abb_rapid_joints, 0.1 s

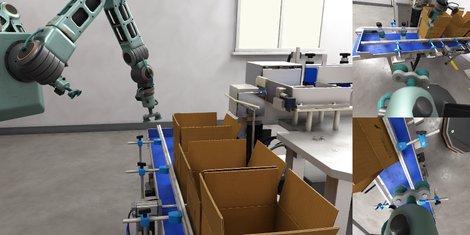R joints 138 -2 -8 122 0 -7 -45, 481 -309 255, 15 -12 -98, -64 75 -19, 40. L joints 131 36 19 142 -20 18 87, 409 85 324, 36 -75 -55, -92 -39 -7, 40. Torso joints 627. Camera -417 -1115 578, 77 59 -25, 61 -79 0
T_ROB_R: MoveAbsJ [138.0,-1.7,-7.9,122.0,-0.2,-7.1,-44.9], vmax, fine, tool0;
T_ROB_R: g_MoveTo 40.0;
T_ROB_L: MoveAbsJ [130.6,36.1,18.6,142.5,-19.6,18.5,86.8], vmax, fine, tool0;
T_ROB_L: g_MoveTo 40.0;
Set_torso [626.8];

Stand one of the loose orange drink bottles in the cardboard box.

T_ROB_R: MoveAbsJ [134.1,-5.3,-8.3,113.2,-0.5,-8.8,-56.8], vmax, fine, tool0;
